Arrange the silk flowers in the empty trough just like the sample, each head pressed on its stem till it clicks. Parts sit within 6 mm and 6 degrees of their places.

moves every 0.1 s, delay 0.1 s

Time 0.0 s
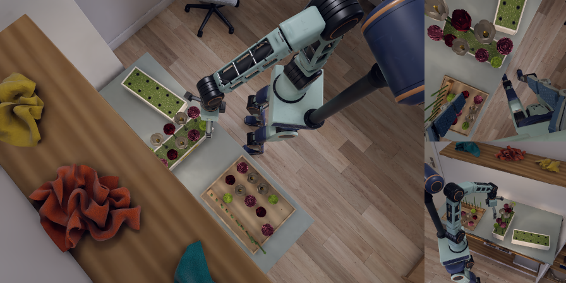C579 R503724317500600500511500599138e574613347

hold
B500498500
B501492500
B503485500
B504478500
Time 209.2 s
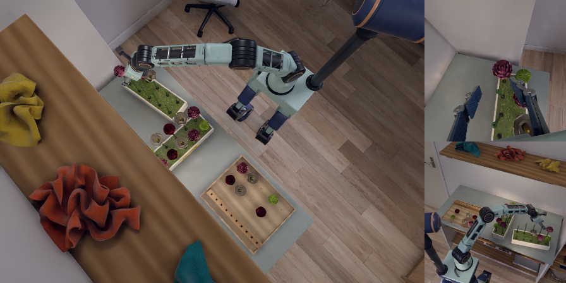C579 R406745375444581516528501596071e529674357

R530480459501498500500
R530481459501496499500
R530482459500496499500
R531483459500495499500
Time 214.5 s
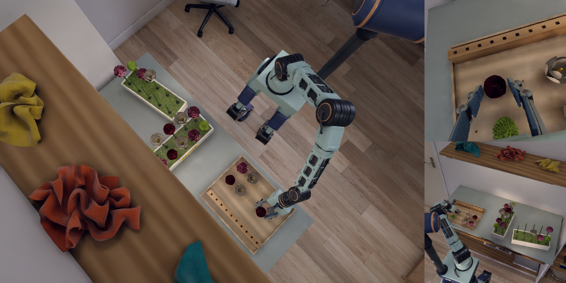C579 R565797217463587466432500573062e607682308

R498505498
hold
hold
R500499500500500500477
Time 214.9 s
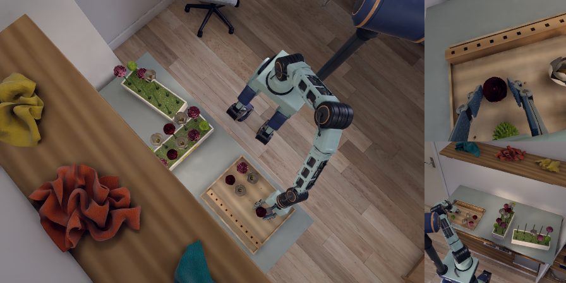C579 R564799216463587466432500573062e606684307

hold
R500500500
hold
hold
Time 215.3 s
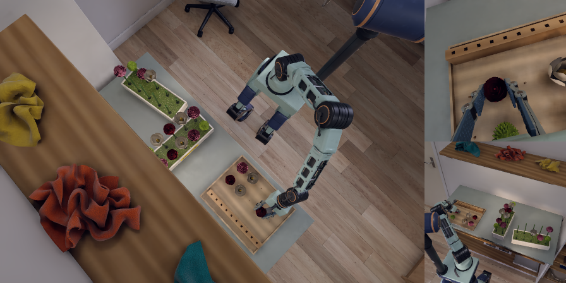C579 R564798216463587466432500573046e606684307

hold
hold
hold
hold
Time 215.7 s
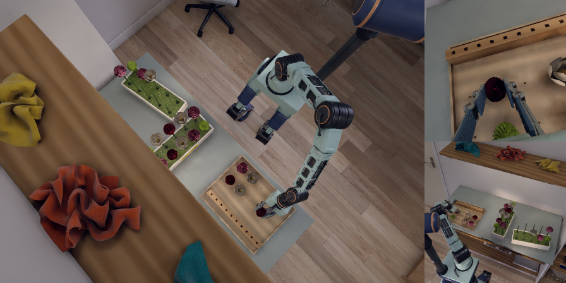C579 R564798216463586466432500573041e606684307

R500492500500500500496
R499483501
R495480505500502500500
R488482511500505500500
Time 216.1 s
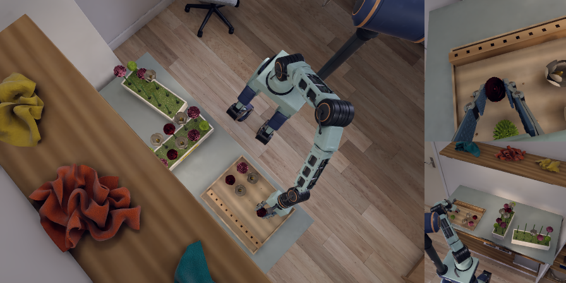C579 R564794216463586466432500573040e606682308

R477481519500508500500
R469477526500510500500
R463474531500512500500
R464475531501511500500
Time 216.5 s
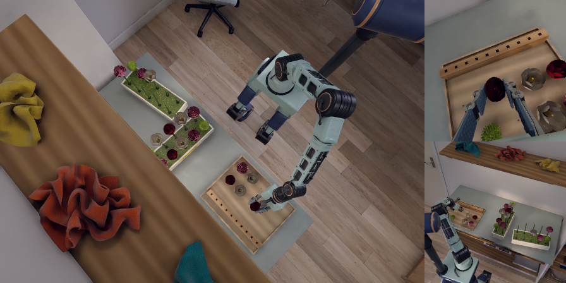C579 R553785226459586470442501581040e604675314

R462474532501511500500
R462473531500511500500
R463473531500511500500
R464473531501510501500
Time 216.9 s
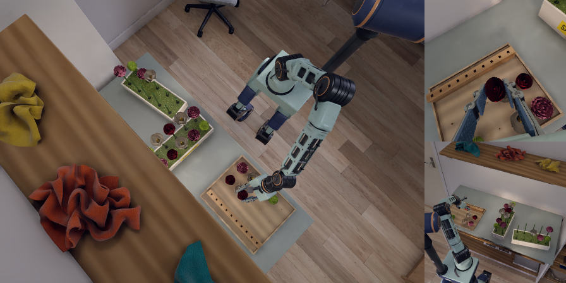C579 R539775238456587477454501589040e599666322

R464472531501510501500
R464471531500510500500
R465472531500510500500
R465472531501510501500
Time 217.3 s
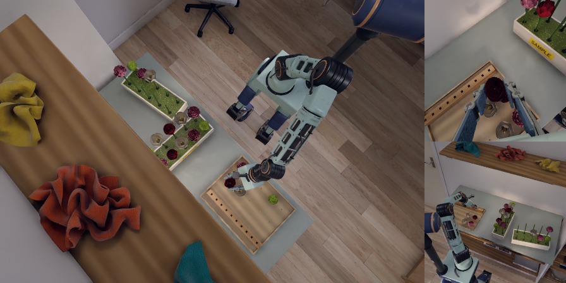C579 R521761254453587484470501595040e594659331

R466471531501510501500
R466470531501511500500
R467470532500511500500
R467471533500511500500
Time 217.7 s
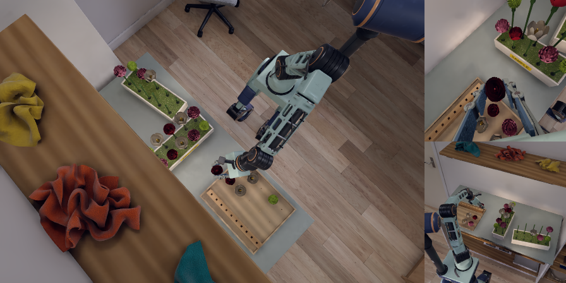C579 R507748268451587493485500599040e590655338

R467471534500510501500
R468473534501510501500
R468473536501510500500
R468474537500510500500
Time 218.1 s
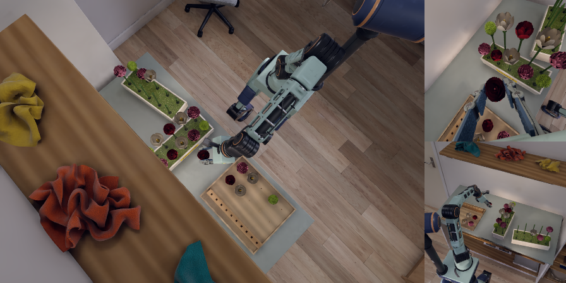C579 R493736283450587500501500600040e586653345

R468475539500511500500
R470478540501511500500
R470481541501510501500
R470484543500509501500
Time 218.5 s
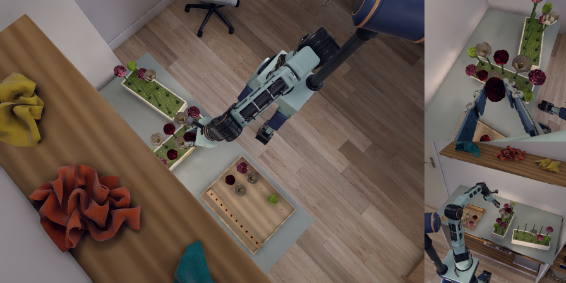C579 R479725301451587508516500599040e582651348

R471489545500509500500
R472494545500507500500
R473500547501504501500
R475506548500502501500
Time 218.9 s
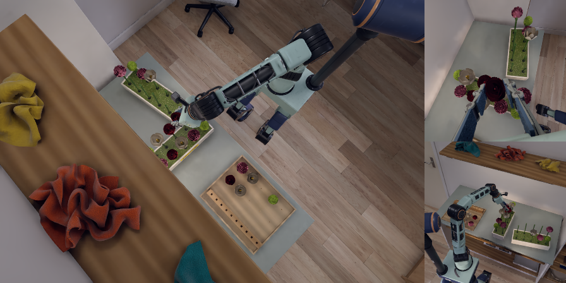C579 R468721318452587513527500596040e578651351

R476512547
R477518546
R478524544
R479528543
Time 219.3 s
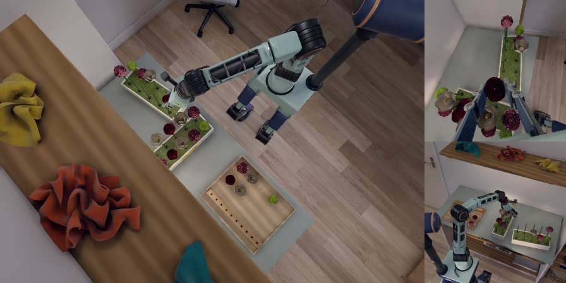C579 R458726338452587514529500596040e574650355

R481532539
R483536537
R484539534
R485541532
